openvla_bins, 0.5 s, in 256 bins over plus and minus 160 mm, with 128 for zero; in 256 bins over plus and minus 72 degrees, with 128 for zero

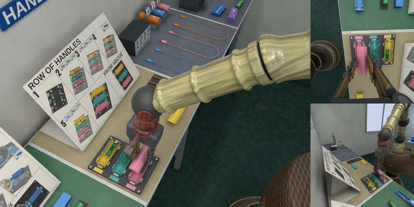R -44 164 870, -10 60 80, -89 -41 20, 34. Camera 864, 2 -62 -79

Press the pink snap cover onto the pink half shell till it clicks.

126 142 128 127 132 125 55
